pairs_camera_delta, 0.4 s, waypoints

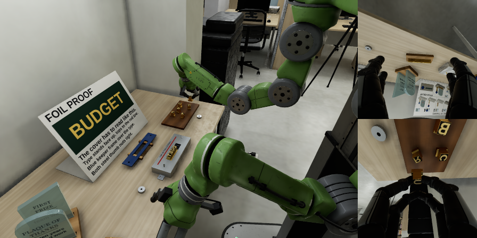R 70 -137 1182, 21 44 87, -92 -22 33, 9, tips 18 -12 145, 18 13 146, -18 5 145, -18 -5 145. L -46 253 498, -46 73 50, 1 57 -82, 126, tips 18 74 147, 18 -74 147, -18 -74 147, -18 74 147. Base. Camera 1478, -1 -82 -57

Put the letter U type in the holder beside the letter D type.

R: position x=-31 y=+74 z=-118 rotation rx=+0.0 ry=-0.2 rz=-0.7 grip=-9 thumb thumb_x=+0 thumb_y=+26 thumb_z=-15 index index_x=+0 index_y=-38 index_z=-24 middle middle_x=+0 middle_y=-35 middle_z=-26 ring ring_x=+0 ring_y=+34 ring_z=-26 | L: position x=+0 y=+1 z=-1 rotation rx=+0.1 ry=+0.0 rz=+0.0 middle middle_x=+0 middle_y=+0 middle_z=+0 ring ring_x=+0 ring_y=+0 ring_z=+0 | base forward=+0 left=+0 turn_left=+0.0
